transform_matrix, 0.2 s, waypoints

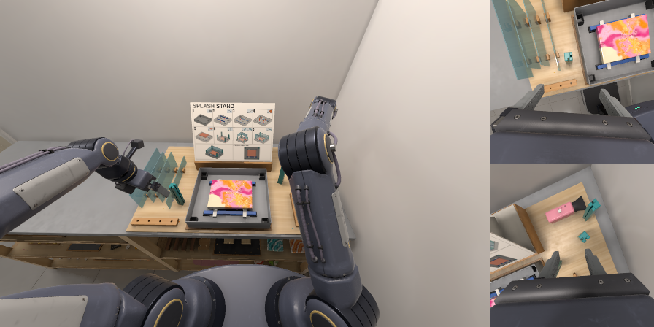R 630 -283 236, 26 -9 -96, -33 -94 0, 50. L 372 322 259, 24 -8 -97, -32 -95 0, 110. Base. Head 0 47. Camera 52 1 730, 68 0 -73, 0 -100 0
right matrix: 0.907 -0.330 0.261 0.630 -0.317 -0.944 -0.090 -0.283 0.276 -0.001 -0.961 0.236; gripper: 0.050
left matrix: 0.916 -0.324 0.236 0.372 -0.314 -0.946 -0.082 0.322 0.250 0.001 -0.968 0.259; gripper: 0.110
base: 0.000 0.000 0.000
head: -0.001 0.820

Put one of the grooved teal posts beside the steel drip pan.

right matrix: 0.934 -0.178 0.310 0.650 -0.169 -0.984 -0.054 -0.314 0.314 -0.002 -0.949 0.228
left matrix: 0.930 -0.270 0.251 0.368 -0.261 -0.963 -0.068 0.328 0.260 -0.003 -0.966 0.261
